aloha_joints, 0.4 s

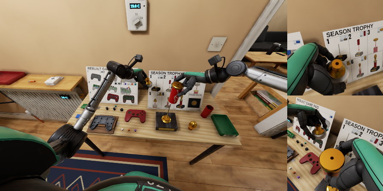R joints 87 55 -88 102 109 -43 20, 484 -57 313, -29 51 -81, 87 50 0, 41, tips 15 18 124, 23 74 125, 6 74 125, -10 42 56, -22 41 51. L joints 29 23 -16 108 38 -76 47, 548 106 281, 7 -58 -81, -99 -13 0, 34, tips 15 -13 124, 15 -79 125, 6 -45 63, -10 -43 56, -22 -42 51. Torso joints 343. Base. Camera 98 20 627, 70 17 -70, 23 -97 -1
[0.507, 0.397, -0.274, 1.891, 0.657, -1.329, 0.816, 0.35, 0.015, -0.013, 0.124, 0.015, -0.079, 0.125, 0.006, -0.045, 0.063, -0.010, -0.043, 0.056, -0.022, -0.042, 0.051, 1.523, 0.953, -1.541, 1.788, 1.907, -0.745, 0.347, 0.42, 0.015, 0.018, 0.124, 0.023, 0.074, 0.125, 0.006, 0.074, 0.125, -0.010, 0.042, 0.056, -0.022, 0.041, 0.051, 0.343, 0.000, 0.000, 0.000]

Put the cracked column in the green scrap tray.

[0.508, 0.398, -0.273, 1.893, 0.658, -1.332, 0.817, 0.19, 0.016, -0.028, 0.122, 0.016, -0.063, 0.123, 0.006, -0.045, 0.063, -0.011, -0.042, 0.056, -0.022, -0.042, 0.051, 1.477, 1.114, -1.531, 1.802, 1.925, -0.721, 0.311, 0.27, 0.017, 0.033, 0.122, 0.023, 0.065, 0.123, 0.006, 0.067, 0.123, -0.011, 0.043, 0.056, -0.021, 0.041, 0.051, 0.342, 0.000, 0.000, 0.000]
